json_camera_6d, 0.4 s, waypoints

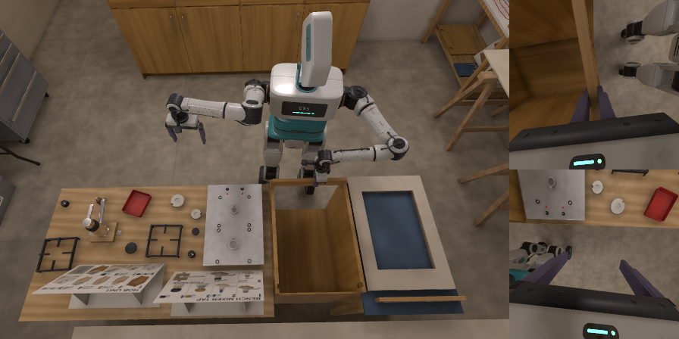R -308 -140 1367, 1 47 88, -100 -8 6, 128. L 316 68 1506, 2 47 88, -1 -88 47, 18. Base. Camera 2258, -2 -47 -88
{"right": {"position": [-0.308, -0.140, 1.367], "rotation": [-0.098, 0.879, -0.466, -0.995, -0.080, 0.059], "gripper": 0.128}, "left": {"position": [0.316, 0.068, 1.506], "rotation": [-1.000, 0.021, 0.009, -0.014, -0.883, 0.470], "gripper": 0.018}, "base": [0.000, 0.000, 0.000]}

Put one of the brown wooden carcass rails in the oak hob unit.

{"right": {"position": [-0.308, -0.140, 1.367], "rotation": [-0.098, 0.879, -0.466, -0.995, -0.080, 0.059], "gripper": 0.128}, "left": {"position": [0.318, 0.084, 1.536], "rotation": [-1.000, 0.020, 0.006, -0.014, -0.883, 0.470], "gripper": 0.001}, "base": [0.000, 0.000, 0.000]}
